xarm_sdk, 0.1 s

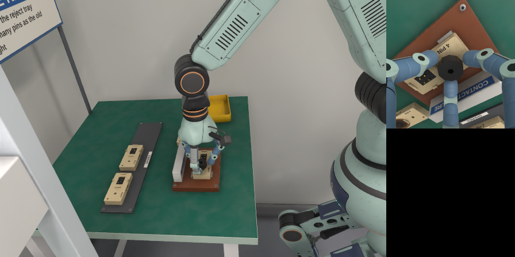R 410 71 851, 0 0 -100, 93 37 0, 34, tips 0 -25 146, 21 12 146, -22 13 146. Base. Camera 309 647 1376, 15 -80 -58, -99 -11 -10
arm.set_servo_cartesian([409.6, 71.0, 851.4, 179.8, -0.2, 111.6])
arm.set_gripper_position(201)
arm.move_thumb(0.0, -24.9, 146.3)
arm.move_index(21.0, 12.3, 146.2)
arm.move_middle(-21.6, 12.6, 146.4)
base.move(0.0, 0.0, 0.0)

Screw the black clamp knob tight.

arm.set_servo_cartesian([409.7, 71.1, 851.2, 179.8, -0.3, 139.0])
arm.set_gripper_position(202)
arm.move_index(20.7, 12.0, 146.1)
arm.move_middle(-21.6, 12.1, 146.4)
